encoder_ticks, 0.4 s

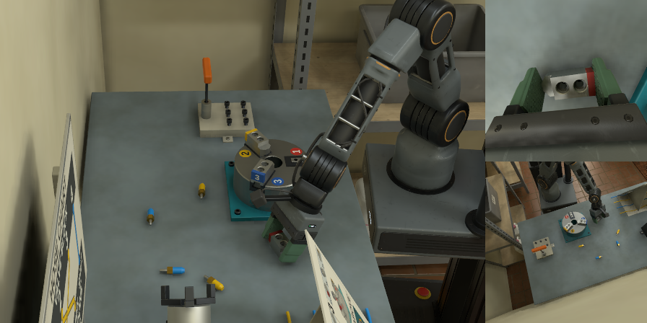R joints -46 19 122 -26 17 40, 388 309 22, 37 20 -91, 48 -87 0, 63. Torso joints 442. Base. Camera 469 1470 1162, 0 -78 -63, -100 -4 5
1522,2260,3439,1758,2240,2505,63,442,0,0,2048

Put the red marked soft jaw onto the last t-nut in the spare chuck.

1541,2169,3428,1889,2356,2490,53,442,0,0,2048
